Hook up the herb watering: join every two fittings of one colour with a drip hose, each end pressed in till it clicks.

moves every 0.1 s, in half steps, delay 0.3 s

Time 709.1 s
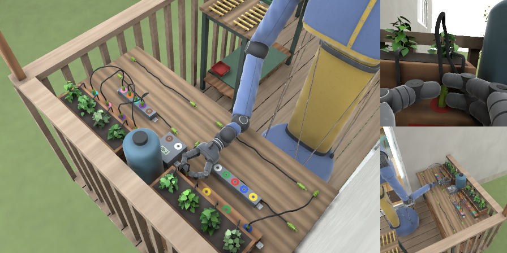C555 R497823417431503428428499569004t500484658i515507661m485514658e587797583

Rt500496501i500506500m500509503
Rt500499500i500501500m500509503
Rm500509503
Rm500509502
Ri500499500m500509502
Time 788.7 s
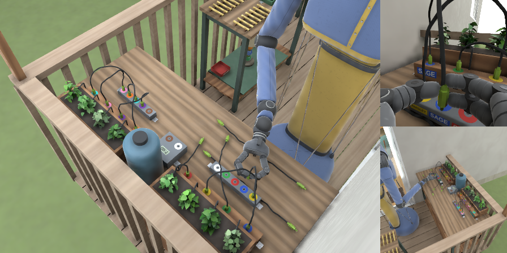C555 R560821406467513407406501534006t500484658i515509659m485515658e601800597

hold
hold
R503504500503502500500
R501510501507502502500
R501514504508500503500
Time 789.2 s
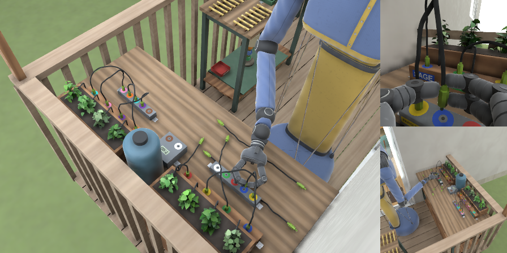C555 R558822402467513407406501534006t500484658i515509659m485515658e601800592

R501512504508500503500
R503510500
R501506496
R500504494
R500502494
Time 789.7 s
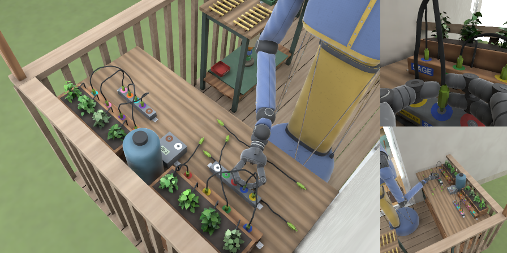C555 R558825403466518408406498535006t500484658i515509659m485515658e601800592

R501504496
R503504500
R504504501
hold
hold
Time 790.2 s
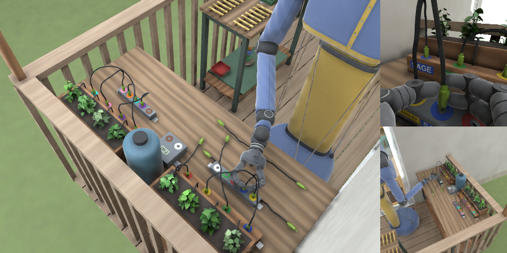C555 R558827401466518408406498535006t500484658i515509659m485515658e601801590

R503508500
R503516500
R503520500
R503520500
R504526501
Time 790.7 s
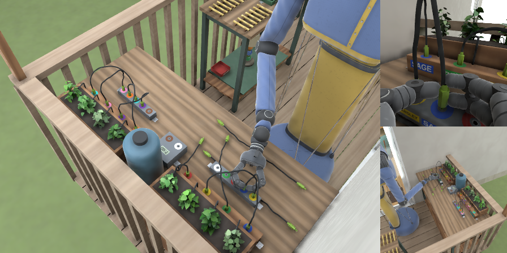C555 R558828401466518408406498535006t500484658i515509659m485515658e601801590

R503530503
R503524500
R503522500
R503512500e494498503
R503502500
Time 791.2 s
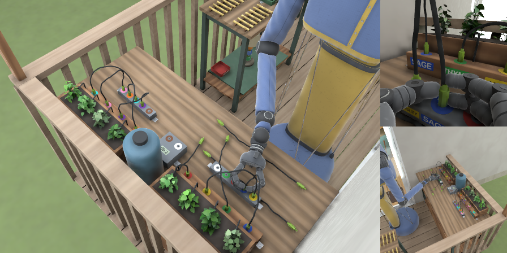C555 R558830401466518408406498535005t500485657i515510659m485515658e602801589

R503496500500500500500
R503494500
hold
R503494500
hold
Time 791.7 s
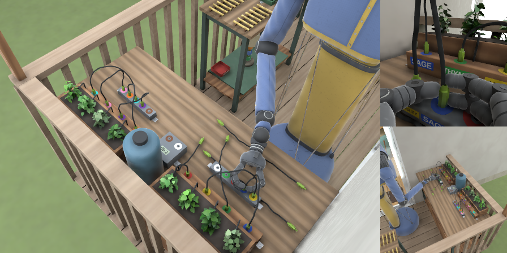C555 R558830401466519408406497534005t500485657i515509659m485515658e600800590

hold
Rt500519488i500484491m500484492
Rt500509494i500495496m500493497
Rt500496500i500508500m500503501
Rt500492502i500513501m500507502
Rt500491501i500513501m500508501
Rt500494501i500508501m500506501
Rt500498500i500502500m500502500
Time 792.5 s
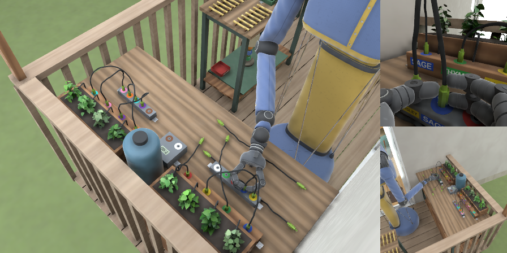C555 R558830402466518408406498535011t500482658i515513659m485517659e601800590

hold
R506494506t500501500m500499500
R508490514
R515484533500502500500
R525480557501506501500
R533474580507510499500e534500570
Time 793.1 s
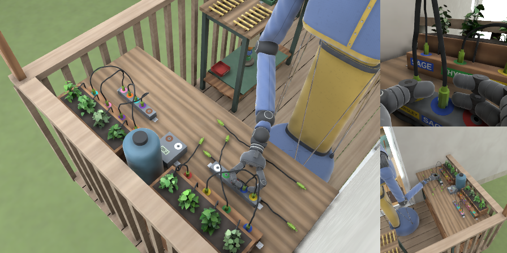C555 R558829402466518408406498535025t500476659i515523660m485523660e601800592

R535470594518514496500e541498574
R527468597530518491500e549498562
R507468596537522486500e549498539
R476472590543522484500e531500515
R444480577544520482500e502502490
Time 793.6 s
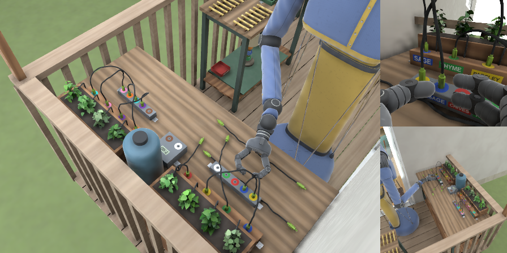C555 R565824421459528413409496542024t500476659i515523660m485523660e611800609

R421484568543516481500e473502476
R410484562543512481500e452500471
R406484558541508482500e461500463
R404484559540504481500
R407484557538504479500
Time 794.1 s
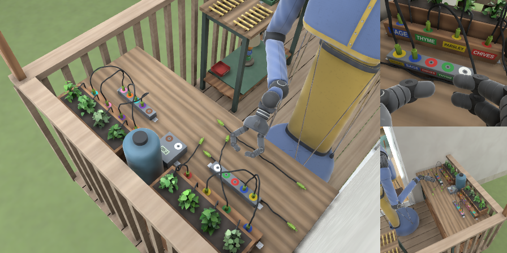C555 R552820444454563438416492553024t500476659i515523660m485523660e609800608

R414488555534502478500
R419494551533502476500
R423506547534500472500
R423520541537500469500e451490386
R444544526534500469500e440488413
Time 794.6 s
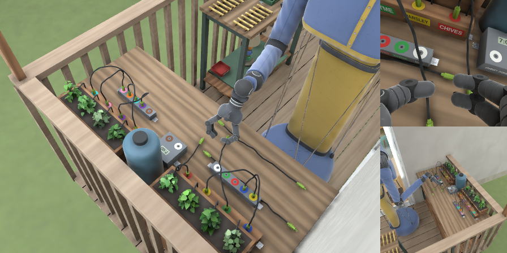C555 R530818459465585461415490552024t500476659i515523660m485523660e618803590

R466554511527498474500e440488447
R486544503516498485500e462492475
R497526500507500496500e482496493
R503510500
hold
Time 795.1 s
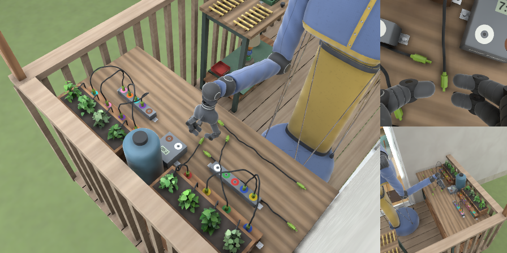C555 R514829468493599488413499548024t500476659i515523660m485523660e610801562

hold
R501498499
hold
hold
R501504499501500499500
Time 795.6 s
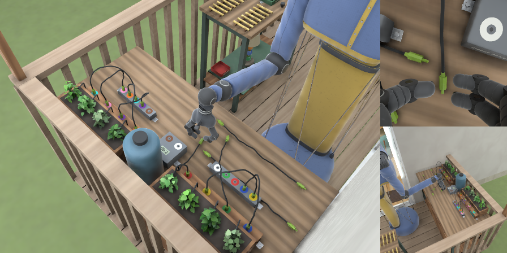C555 R514831468493599490413499549024t500476659i515523660m485523660e609801562

R501516499504498496500
R500528497509494494500
R500536494510492493500
R501534496
R503524497503498497500
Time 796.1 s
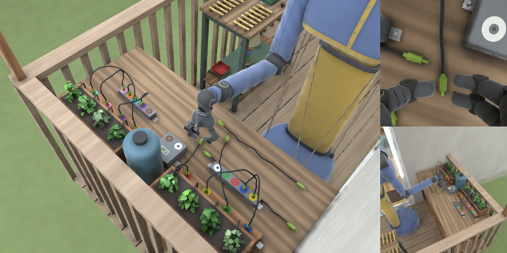C555 R513834468495600492412500548024t500476659i515523660m485523660e608800561

R503514500
R503512500
R503512500
R503508500
R503502500
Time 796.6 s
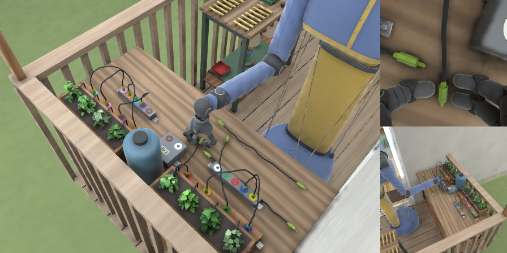C555 R513842467499600497410501544024t500476659i515523660m485523660e606800560

R503500500
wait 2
Rt500504500i500495500m500496501
hold
R503500500t500504500i500495500m500496501
Rt500503500i500495500m500496500
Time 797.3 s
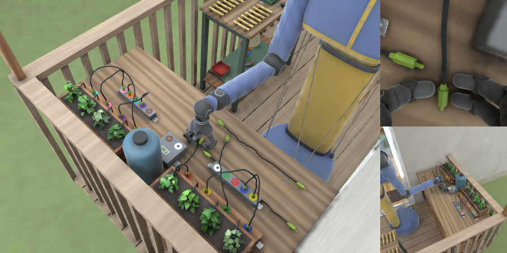C555 R513844467499600496410500544024t500476659i515523660m485522659e606800560

Rt500503500i500495500m500496500
Rt500503500i500495500m500496501
Rt500498500i500495500m500501501
Rt500498500i500495500
Ri500495500
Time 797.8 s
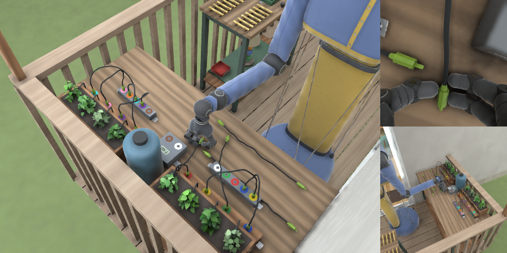C555 R513844467499600496410500544011t500482659i515514660m485516660e606800560

Ri500495500
Ri500495500
Ri500494500
Rt500502500i500499499m500500501
Rt500512495i500492495m500492497
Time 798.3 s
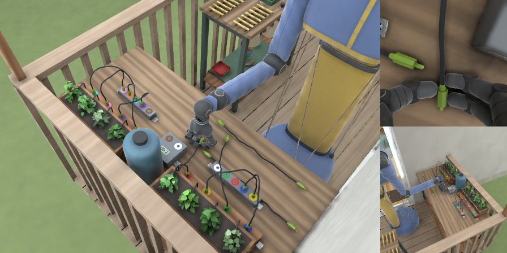C555 R513844467499600496410500545011t500479658i515509660m485516659e606800560

Rt500520489i500486490m500485492
Rt500524485i500481488m500481490
R503496500i500481488
R503488500
R504474499499502501500
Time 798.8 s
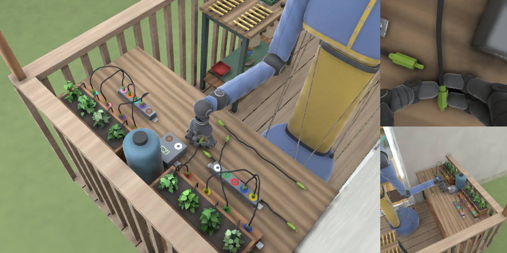C555 R513844467499600496410500545006t500483658i515507659m485515659e606800560

R502452490496504504500t500520488i500484490m500485492
R503430480493508507500t500517491i500486493m500487494
R513410468486520511500
R532404458480528514500
R562422451477528514500t500519488i500484490m500485492
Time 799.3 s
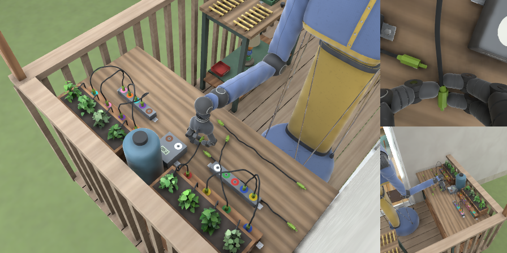C555 R513838466497600494411500547006t500483658i515507659m485515659e606800560

R581444449474522514500t500521486i500482488m500483491
R584464455466510522500t500523485i500480488m500481490
R583476462460500531500i500480488
R578482466456494535500
R577480464453490535500e519498632
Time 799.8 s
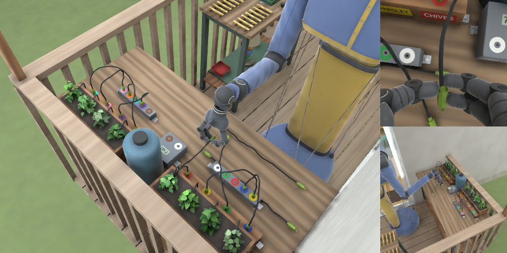C555 R526818453481595477424500564006t500483658i515507660m485515659e608801566

R580482462453490535500e505492626
R578484460451490533500e523492601
R574488459451490533500e550496577
R566492459450490535500e547494566
R550500457450490535500e530494549
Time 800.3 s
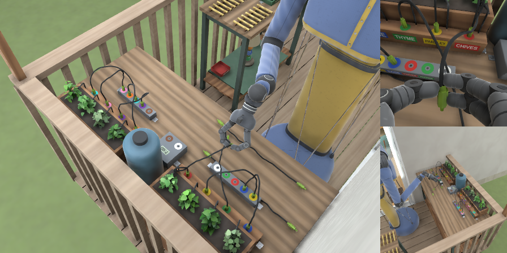C555 R547813442456566439419502559005t500483658i515507660m485514659e611801602

R529510450451492530500e507496524
R501526435459490526500
R479538420469490519500
R466542419483492511500
R466536427
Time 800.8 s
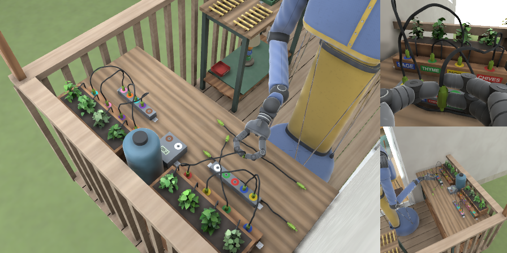C555 R556813428449522417415502552005t500483658i515507660m485514659e617801609

R474526450
R485514470
R495504489
R500500497t500520488i500483490m500484492
Rt500517490i500486492m500487494e489498500
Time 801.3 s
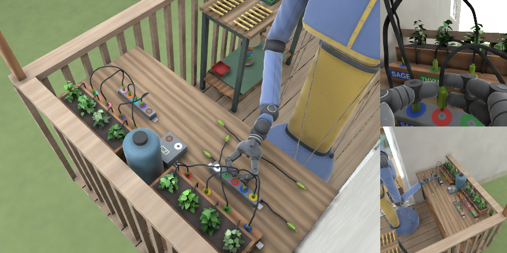C555 R549822412451513414413502549005t500483658i515507660m485514659e612802596

hold
hold
R504502501504498499500
R506506503506498497500
R504510504507500496500
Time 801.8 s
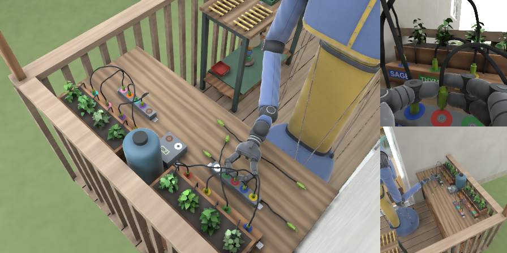C555 R548822411452513414413502549006t500483658i515507660m485515659e610802594

R503510503507500496500
R501508499
R499506496503500500500
R500504494
R500502494
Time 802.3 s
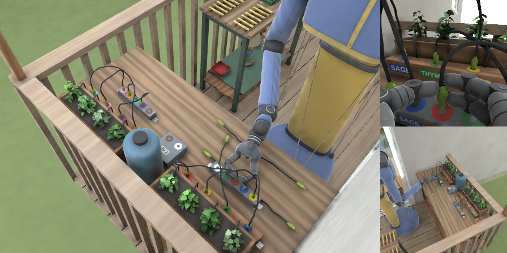C555 R549825411453519414413502548006t500483658i515507660m485515659e610802594

R501504499
R503504500
Rt500519489i500484491m500486493
R503502500t500521487i500483489m500484491
Rt500523485i500481488m500482490
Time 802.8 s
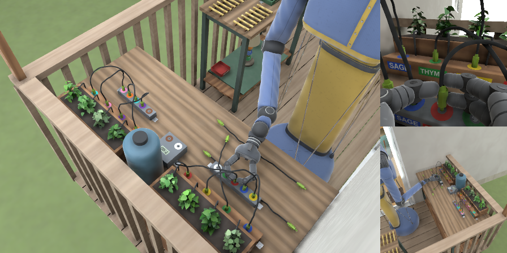C555 R548827411453520414413502549006t500483658i515507660m485515659e610802593

Ri500480487m500481489
Rt500523485m500481490
R503508500
R503514500
R504520501
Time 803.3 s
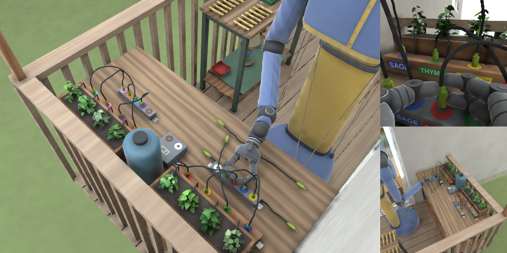C555 R548827411453520414413502549005t500483658i515507660m485514659e610802593

R503522500
R503528500
R503532500
hold
R501522499
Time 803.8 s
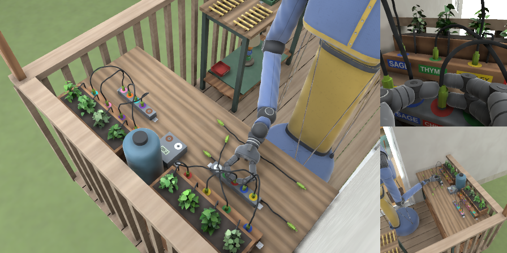C555 R548830411453520414412503548005t500483658i515507660m485514659e610802593

R501512499
R501502499
R501496499
R501494499
hold
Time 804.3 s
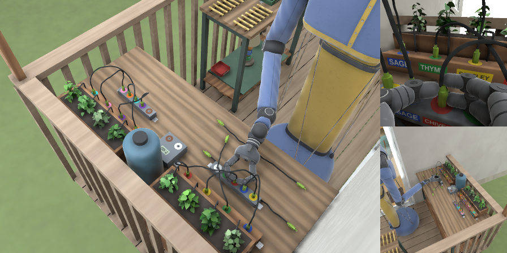C555 R548830411453520414412502548005t500483658i515507659m485514659e610802593

hold
Rt500521487i500484490m500483491
R503494497t500510494i500496496m500493496
Rt500498500i500511500m500504500
Rt500493502i500515501m500508501
R501494499t500492502i500515501m500508501
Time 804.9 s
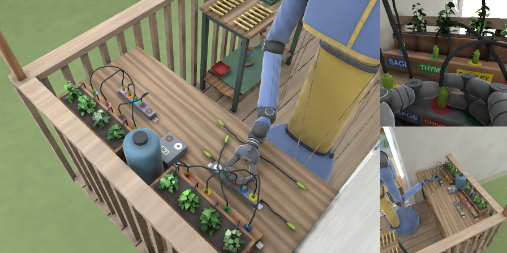C555 R548830411453520414412502548006t500483658i515507659m485515659e610802593

Rt500492502i500509501
Rt500493501i500503500m500502500
hold
Ri500499500m500499500
hold
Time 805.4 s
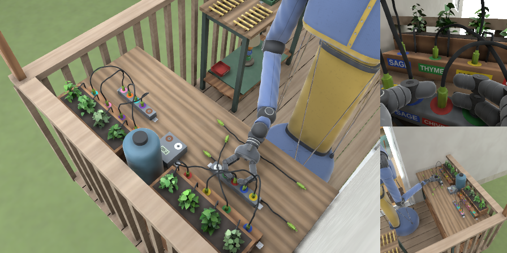C555 R548829411453520414412502548025t500476659i515524660m485523660e610802594

R503494500e494500500
R508490509t500499501
R518486527t500501500
R532480553501502499500t500503500
R544474574510502496500
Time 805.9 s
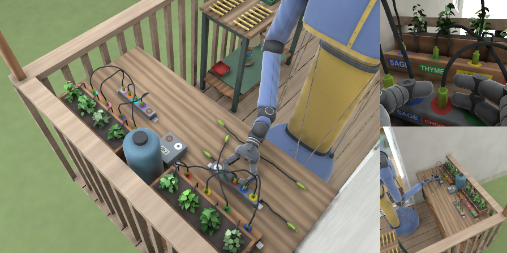C555 R549828412453520414412502548028t500473659i515523660m485523660e609802595

R551470587523502489500e526492575
R555468591534504481500e526490567
R552466591540506475500e532492547
R541468588544506477500e526496527
R527472585548502481500e506500509
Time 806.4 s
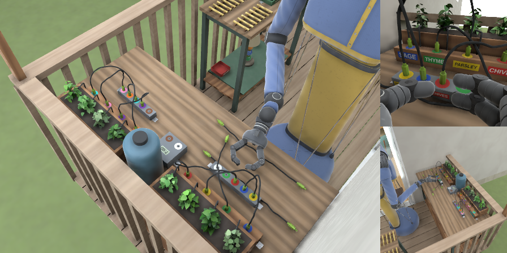C555 R560823432454537419414502550025t500476659i515523660m485523660e617800612

R503476581550498482500
R471482573551494484500
R448486561548490484500
R441490549543490486500
R444498546538492488500
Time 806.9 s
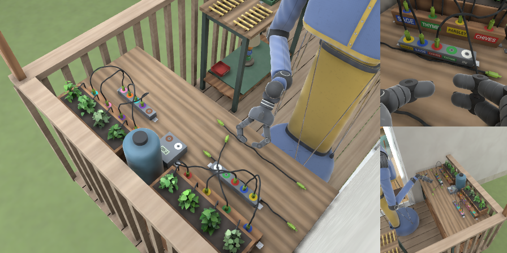C555 R563818455463574443413495550025t500476659i515523660m485523660e616799614

R446506539538490485500
R447522535543488481500
R456536523543490478500
R467550515540492478500
R483548505529494483500
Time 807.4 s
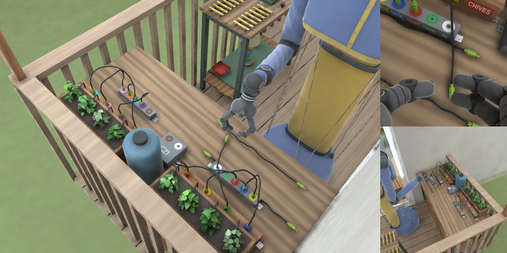C555 R550819467478592467408492539025t500476659i515523660m485523660e630803595

R494536503514498492500
R501518501506500497500
R503504500503500500500
hold
hold
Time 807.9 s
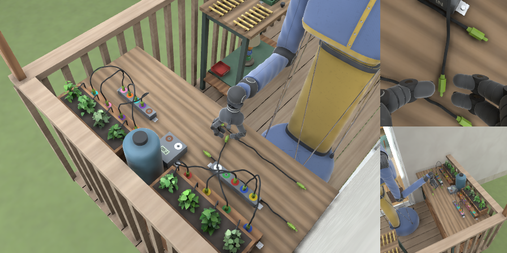C555 R544832470493599490405497532025t500476659i515523660m485523660e622803579

hold
R503498500
R503508500503500497500
R503522500509500494500
R501532499511502492500
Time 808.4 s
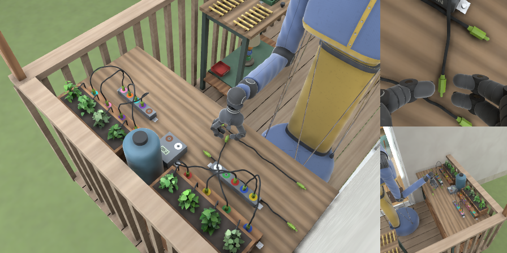C555 R544832470493599490405497532025t500476659i515523660m485523660e621803579

R501536499513502490500
R501530499
R501520499
R503516503
R504514501
